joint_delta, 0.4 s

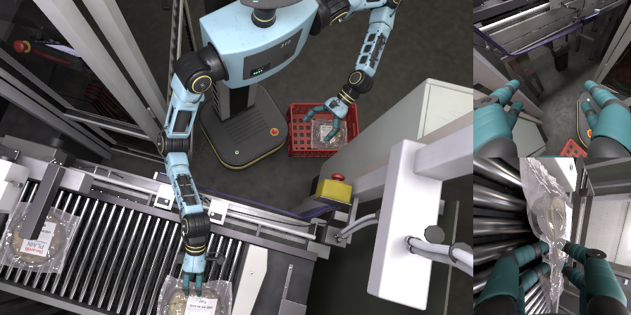R joints 16 34 10 93 4 -58 29, 604 -546 932, 73 -49 -47, 39 -26 88, 3, tips 18 -8 125, 19 12 129, -19 12 129, -19 -9 126. L joints -9 72 -27 132 92 -31 29, 334 109 835, 22 -79 -57, -97 -17 -14, 95, tips 18 55 131, 19 -56 131, -19 -55 131, -19 55 131. Torso joints 656. Camera 525 -363 2010, -20 12 -97, 49 87 1

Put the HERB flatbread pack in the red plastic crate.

R507504499502507487495497t500520489i500461469m500460469r500532477 L503497498499497497503499t500500500i500501500m500500500r500500500
